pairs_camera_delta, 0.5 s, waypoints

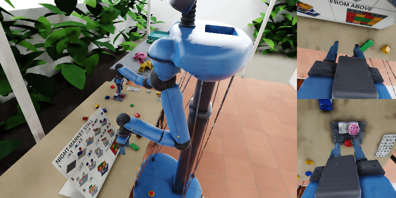R -262 -83 1582, -6 83 55, 13 -54 83, 43. L -142 296 1014, -5 84 55, 28 -51 81, 50. Base. Camera 898, 5 -83 -55

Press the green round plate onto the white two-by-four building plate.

R: position x=+116 y=+100 z=-84 rotation rx=+1.6 ry=-26.6 rz=-17.8 grip=+5 | L: position x=+0 y=+0 z=+0 | base forward=+0 left=+0 turn_left=+0.0
